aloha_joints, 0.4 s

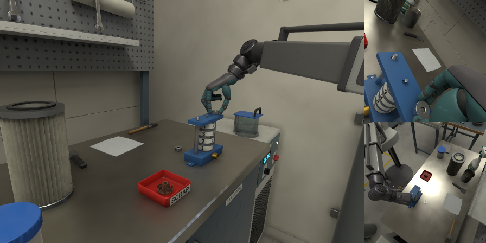R joints 32 95 239 35 -82 -70, 737 -300 163, 1 0 -100, 80 60 0, 25, tips 15 28 122, 23 66 123, 6 71 123, -9 32 79, -18 32 70. Torso joints 694. Base. Camera 330 340 319, 64 -72 -26, -74 -67 4
[0.558, 1.667, 0.239, 0.605, -1.427, -1.221, 0.27, 0.015, 0.028, 0.122, 0.023, 0.066, 0.123, 0.006, 0.071, 0.123, -0.009, 0.032, 0.079, -0.018, 0.032, 0.070, 0.694, 0.000, 0.000, 0.000]

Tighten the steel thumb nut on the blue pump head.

[0.560, 1.665, 0.240, 0.607, -1.431, -1.209, 0.03, 0.021, 0.070, 0.099, 0.020, 0.042, 0.115, 0.006, 0.048, 0.113, -0.009, 0.030, 0.072, -0.016, 0.031, 0.063, 0.695, 0.000, 0.000, 0.000]
